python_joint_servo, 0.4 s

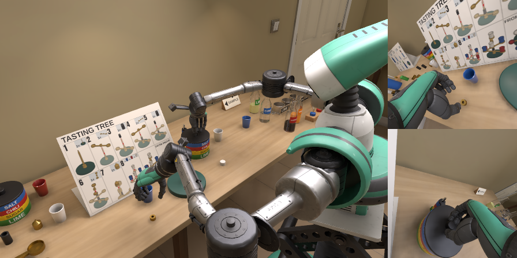R joints 101 13 -97 70 -120 98 -69, 624 -80 910, 0 0 -100, 57 -82 0, 21, tips 16 29 125, 21 65 126, 4 65 126, -12 59 122, -27 61 109. L joints 92 77 -87 117 54 -68 65, 525 322 905, 0 0 -100, -96 -29 0, 34, tips 15 -22 124, 21 -71 125, 4 -71 125, -12 -72 122, -28 -74 109. Torso joints 213. Base. Camera 17 806 1556, 49 -71 -51, -83 -56 -3
right.servo_j([1.768, 0.227, -1.698, 1.216, -2.095, 1.716, -1.208])
right.gripper.move(0.021)
right.move_thumb(0.016, 0.029, 0.125)
right.move_index(0.021, 0.065, 0.126)
right.move_middle(0.004, 0.065, 0.126)
right.move_ring(-0.012, 0.059, 0.122)
right.move_little(-0.027, 0.061, 0.109)
left.servo_j([1.608, 1.335, -1.522, 2.046, 0.935, -1.195, 1.134])
left.gripper.move(0.034)
left.move_thumb(0.015, -0.022, 0.124)
left.move_index(0.021, -0.071, 0.125)
left.move_middle(0.004, -0.071, 0.125)
left.move_ring(-0.012, -0.072, 0.122)
left.move_little(-0.028, -0.074, 0.109)
torso.move(0.213)
base.move(0.000, 0.000, 0.000)

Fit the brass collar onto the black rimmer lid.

right.servo_j([1.780, 0.229, -1.692, 1.218, -2.089, 1.726, -1.214])
right.gripper.move(0.036)
right.move_thumb(0.016, 0.021, 0.125)
right.move_index(0.021, 0.072, 0.126)
right.move_middle(0.004, 0.073, 0.126)
right.move_ring(-0.012, 0.073, 0.122)
right.move_little(-0.027, 0.075, 0.109)
left.servo_j([1.534, 1.353, -1.552, 2.008, 0.868, -1.093, 1.145])
left.move_index(0.021, -0.072, 0.125)
left.move_middle(0.004, -0.072, 0.125)
left.move_little(-0.027, -0.074, 0.109)
